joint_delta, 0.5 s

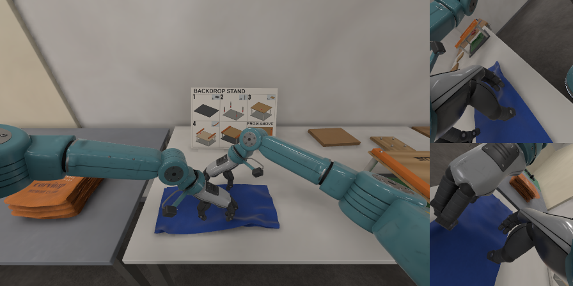R joints 81 17 -72 69 94 -66 -46, 561 -11 48, 0 -1 -100, 1 100 -1, 56, tips 15 11 124, 21 82 126, 4 82 125. L joints 104 25 -112 101 100 -35 -18, 454 -4 46, 0 2 -100, -5 100 2, 56, tips 15 -11 124, 21 -82 125, 4 -82 125. Torso joints 237. Base. Head 0 36. Camera 186 0 507, 81 0 -58, 0 -100 0

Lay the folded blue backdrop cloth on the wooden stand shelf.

R501484503471508490466499t500500500i500500500m500500500 L490492511486515490467500t500500500i500500500m500500500 B500500500
